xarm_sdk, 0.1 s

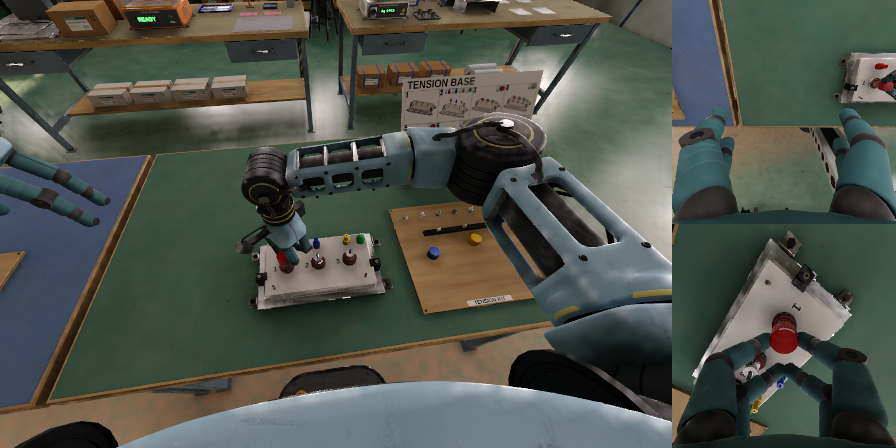R 401 58 95, 0 0 -100, 78 62 0, 20, tips 18 -17 130, 19 19 131, -19 6 127, -19 -5 127. L 378 362 310, 0 0 -100, 0 -100 0, 112, tips 19 66 131, 19 -66 131, -19 -66 131, -19 66 131. Base. Camera 126 -7 570, 57 -8 -82, -13 -99 0
right.set_servo_cartesian([400.7, 57.8, 95.1, -179.9, -0.1, 128.5])
right.set_gripper_position(151)
right.move_thumb(18.2, -17.4, 130.1)
right.move_index(18.6, 18.7, 130.5)
right.move_middle(-18.6, 6.0, 126.7)
right.move_ring(-18.6, -5.4, 126.8)
left.set_servo_cartesian([378.5, 362.2, 310.3, 180.0, 0.1, 0.0])
left.set_gripper_position(850)
left.move_thumb(18.6, 66.1, 131.0)
left.move_index(18.6, -66.1, 131.0)
left.move_middle(-18.6, -66.1, 131.0)
left.move_ring(-18.6, 66.1, 131.0)
base.move(0.0, 0.0, 0.0)

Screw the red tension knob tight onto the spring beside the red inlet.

right.set_servo_cartesian([390.9, 54.1, 95.7, -179.9, 0.0, 95.0])
right.set_gripper_position(38)
right.move_thumb(18.2, -5.4, 126.1)
right.move_index(18.6, 0.7, 123.5)
right.move_middle(-18.6, 0.0, 123.7)
right.move_ring(-18.6, -0.4, 123.8)
left.set_servo_cartesian([378.3, 362.3, 310.3, 180.0, 0.1, 0.0])
base.move(-0.1, -0.2, 0.0)
